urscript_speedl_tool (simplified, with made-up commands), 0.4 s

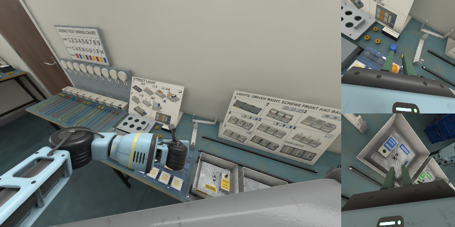R 593 513 95, -20 88 -43, -78 -41 -48, 18. L 24 498 352, 2 64 77, 100 2 -4, 24. Base. Head -8 42. Camera 638, 0 67 74, 100 0 0

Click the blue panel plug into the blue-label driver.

right: speedl(in_tool([-0.010, 0.056, 0.022, -0.13, 0.13, 0.97]), a=5)
right: rq_move(213)
left: speedl(in_tool([0.000, 0.000, 0.000, 0.00, 0.00, 0.00]), a=5)
left: rq_move(199)
set_base([0.000, 0.000, 0.000])
set_head([0.00, 0.00])
